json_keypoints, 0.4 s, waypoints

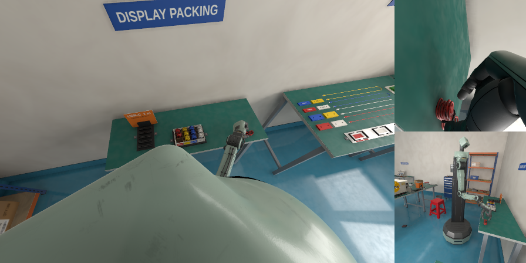R 609 258 819, 69 -28 -67, 44 89 8, 25, tips 20 25 148, 20 87 149, 8 52 90, -13 49 79. Base. Head 56 59. Camera 69 56 1597, 29 43 -85, 83 -56 0
{"arm": {"points": [525.4, 291.1, 898.5, 598.6, 237.8, 816.6, 618.4, 278.1, 820.4], "thumb": [19.6, 25.5, 148.4], "index": [19.9, 86.9, 149.5], "middle": [7.5, 52.4, 89.8], "ring": [-13.4, 48.8, 79.4]}, "base": [0.0, 0.0, 0.000], "head": [0.972, 1.024]}

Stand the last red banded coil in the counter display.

{"arm": {"points": [525.3, 290.8, 885.3, 599.9, 240.4, 803.6, 617.0, 275.4, 807.0], "thumb": [19.6, 30.5, 148.4], "index": [19.9, 83.9, 149.5], "middle": [8.4, 51.6, 89.5], "ring": [-13.4, 49.2, 78.8]}, "base": [0.3, 0.0, 0.000], "head": [0.971, 1.024]}
